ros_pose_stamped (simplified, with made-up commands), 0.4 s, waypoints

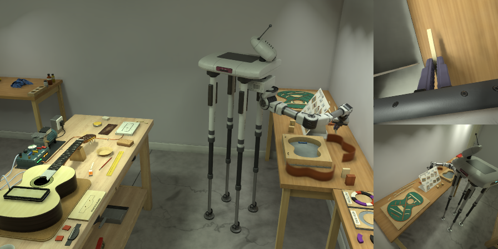R 681 317 63, -28 34 -90, 91 39 -14, 7. Base. Camera 1183 -2331 1256, -53 73 -43, 81 58 -1
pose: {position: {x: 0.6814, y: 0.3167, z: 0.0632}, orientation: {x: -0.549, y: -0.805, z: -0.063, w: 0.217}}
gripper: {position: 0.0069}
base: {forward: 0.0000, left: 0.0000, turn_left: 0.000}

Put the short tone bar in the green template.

pose: {position: {x: 0.7182, y: 0.3412, z: 0.1736}, orientation: {x: -0.642, y: -0.733, z: -0.122, w: 0.192}}
gripper: {position: 0.0000}
base: {forward: 0.0000, left: 0.0001, turn_left: 0.000}
